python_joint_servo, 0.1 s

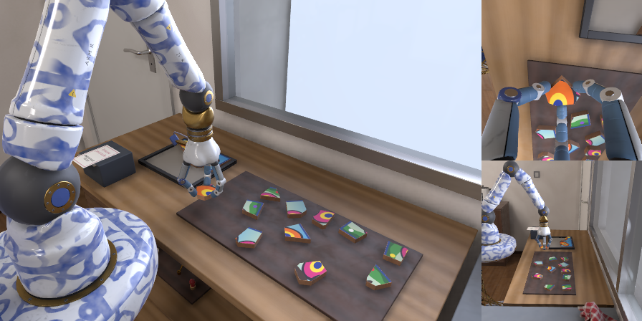R joints -10 25 -2 125 2 30 30, 424 53 62, 1 0 -100, 92 -40 1, 41, tips 0 -29 146, 25 14 146, -25 14 146. Torso joints 514. Base. Camera -54 -512 576, 64 58 -51, 67 -74 -2
arm.servo_j([-0.181, 0.431, -0.040, 2.188, 0.029, 0.518, 0.528])
arm.gripper.move(0.041)
arm.move_thumb(0.000, -0.029, 0.146)
arm.move_index(0.025, 0.014, 0.146)
arm.move_middle(-0.025, 0.014, 0.146)
torso.move(0.514)
base.move(0.000, 0.000, 0.000)

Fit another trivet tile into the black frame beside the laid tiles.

arm.servo_j([-0.182, 0.463, 0.047, 2.107, -0.041, 0.566, 0.335])
arm.gripper.move(0.027)
arm.move_thumb(0.000, -0.025, 0.145)
arm.move_index(0.021, 0.012, 0.145)
arm.move_middle(-0.021, 0.012, 0.145)
